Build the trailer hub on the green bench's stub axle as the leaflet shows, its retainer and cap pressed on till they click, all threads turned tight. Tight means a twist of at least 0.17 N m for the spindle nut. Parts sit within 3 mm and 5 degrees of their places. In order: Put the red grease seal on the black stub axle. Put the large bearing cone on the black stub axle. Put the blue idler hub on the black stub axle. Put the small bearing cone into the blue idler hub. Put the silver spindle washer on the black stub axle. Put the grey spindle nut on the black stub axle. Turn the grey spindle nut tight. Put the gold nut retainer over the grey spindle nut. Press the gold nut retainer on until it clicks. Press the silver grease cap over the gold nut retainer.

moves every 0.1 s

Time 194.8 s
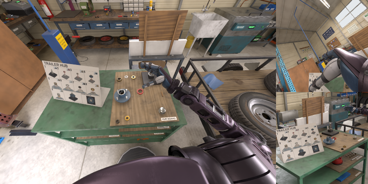C553 R508569320400506496494462592081t513490603i518589604m503590605r489590602l476588586e601600261 E488553

R498500500
B501501504
B502502513
B504504527
B507506541
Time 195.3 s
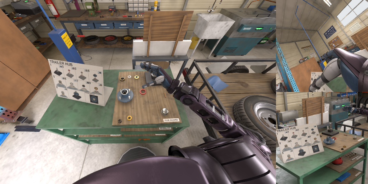C553 R508569320400506496494462592081t513490603i518589604m503590605r489590602l476588586e601600260 E488553

B509509553
B510510563
B511512571
B512513576
B512513579
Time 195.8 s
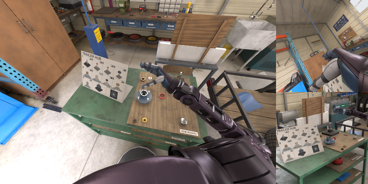C553 R508569320400506496494462592081t513490603i518589604m503590605r489590602l476588586e600600261 E488553

B512513579
B512513578
B512512572
B510510563
B509509553
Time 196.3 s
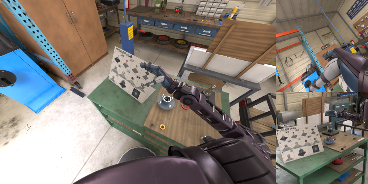C553 R508570320400506496494462592081t513490603i518589604m503590605r489590602l476588586e603600258 E488553

R500499498 B507507541
B505504529
B502502514
hold
hold
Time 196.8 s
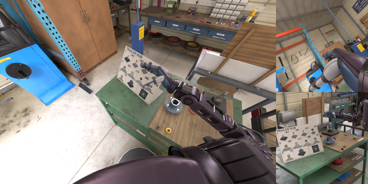C553 R508569320400506496494462592081t513490603i518589604m503590605r489590602l476588586e601600261 E488553

hold
hold
hold
E488498
E463495
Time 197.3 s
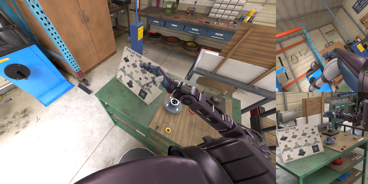C553 R506569320400506494492462592081t513490603i518589604m503590605r489590602l476588586e600600263 E487553

E428489
E396485
E376482
E373481
E388483
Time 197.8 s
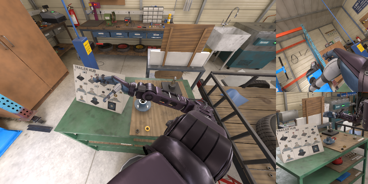C549 R460571308418506443446462575081t513490603i518589604m503590605r489590602l476588586e570601308 E456549

E419488
hold
hold
hold
hold
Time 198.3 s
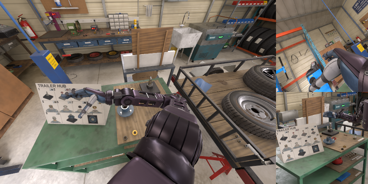C547 R444572297432506427431462561081t513490603i518589604m503590605r489590602l476588586e551602320 E443547

hold
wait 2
R499501500
R499506506501503497500
R500515517502508493500
R503528532503513487500
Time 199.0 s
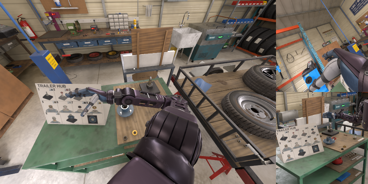C547 R444576302428512432433465566081t513490603i518589604m503590605r489590602l476588586e552603318 E443547

R510540548503519481500
R522551563503526476500e524508473
R540561575501532471500e528509466
R561566581499537467500e531505463
R583564579497540465500e532500462
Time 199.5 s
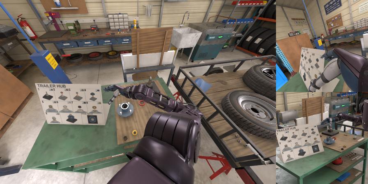C547 R463606339418551474464490593081t513490603i518589604m503590605r490590602l476588586e565605305 E443547

R601558571496541465500e531495462
R608546556496539468500e528491466
R603532540496535472500e524490471
R586519525497528478500e518491478
R558510513498519486500e511493485
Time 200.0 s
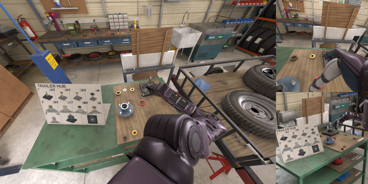C547 R509624362444582509517501599081t513490603i518589604m503590605r490590602l476588586e578601289 E443547

R527504505500510493500e505496493
Re501499499
R499500500
hold
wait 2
R498500499
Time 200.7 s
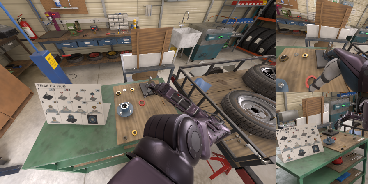C547 R517625364450585513525500597081t513490603i518589604m503590605r490590602l476588586e580600287 E443547

R497500499
hold
R498499499
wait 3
Ri499500500m500492500r500497501
Ri497500500m500471494r500480500l501490505
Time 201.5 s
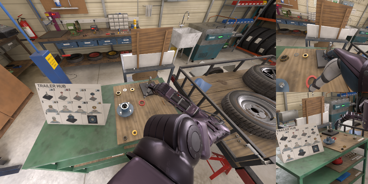C547 R516625364450585513525500597081t513490603i518589604m503588605r490590602l476588586e580601287 E443547

Ri496500500m501453476r501451484l504464503
Ri496500500m502458464r502449462l506447484
Rm502477467r502467457l504458462
Rr501490472
Rm500498493l500499480
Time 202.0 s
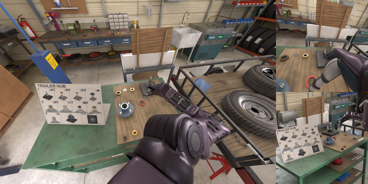C547 R516625364450585513525500597061t513489603i513588604m505537569r491533564l482532563e580601287 E443547

Rm500500496l500500495
R498502500t500505501i500495501m500500497r500501496l501500496
R498509501500498500500
R498519502500496500500t500506501i500496501
R498531504500493500500t500507502i500497501m500500499l500500499
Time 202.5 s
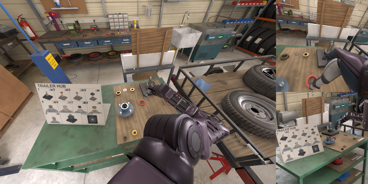C547 R516629364449585512523500597051t513495604i513580607m505537563r491534556l482533550e579601287 E443547

R498540504500491500500t500501500i500505499
R498544503500490499500t500506501i500501500
R498541501500491499500t500516501i500488502m500500498r500500498l500500498
R499531501500494500500t501527500i501474502m500500497
R499520501500497500500t501525498i501475500r500500497l501500498
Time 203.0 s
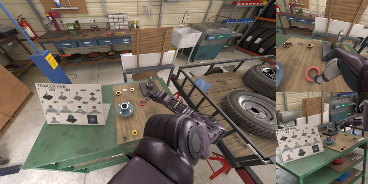C547 R516649366449586504508500600029t513511606i513569608m505537560r492534554l482533548e578603287 E443547

R499509500t500486498i500513497m500500502r500500501l500500502
Rt499489499i499510498l500500502
Rt499478499i499520497m500500502
Rt500488499i500510498m500500501
Ri500509499
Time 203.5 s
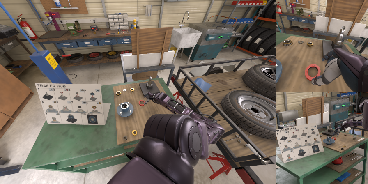C547 R516651366449586504507500600040t513504605i513575606m505537562r492534555l482533550e577604287 E443547

Rt500496500
R498500500
R496501500
R495503500
R495504500
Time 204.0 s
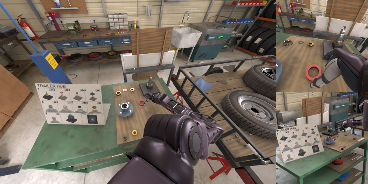C547 R515652366449586504507500600050t513497605i513582605m505537562r492534555l482533550e577604288 E443547

R495504500
R495504500
R495504500
R495504500e498500503
R495505500
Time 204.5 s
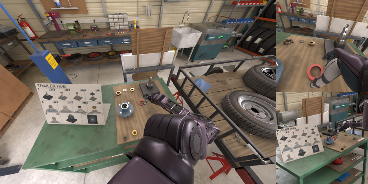C547 R513654366449586503507500600050t513497605i513582605m505537562r492534555l482533550e575606288 E443547

R496505500
R496505500
R496505499
R496505499
R497505500
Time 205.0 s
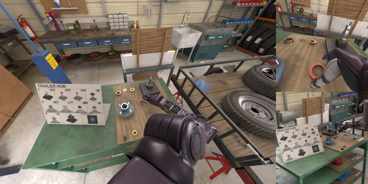C547 R511657366449586504507500600050t513497605i513582605m505537562r492534555l482533550e573608289 E443547

R497505500
R497506499
R497506499
R498505500
R499505500
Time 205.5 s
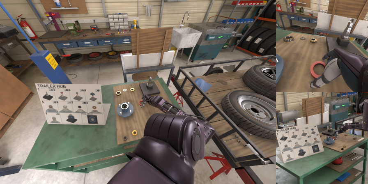C547 R510660366449586503507500600050t513497605i513582605m505537562r492534555l482533550e572609289 E443547

R499506500
R499506499
R499499499
R498499499
hold
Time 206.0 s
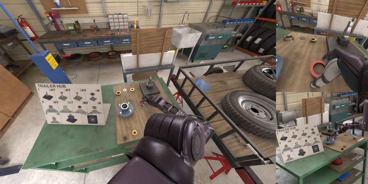C547 R510661367449586503507500600050t513497605i513582605m505537562r492534555l482533550e571609289 E443547

hold
hold
hold
Rt500507499i500491500
Rt500511500i500487500
Rt499511500i500488500
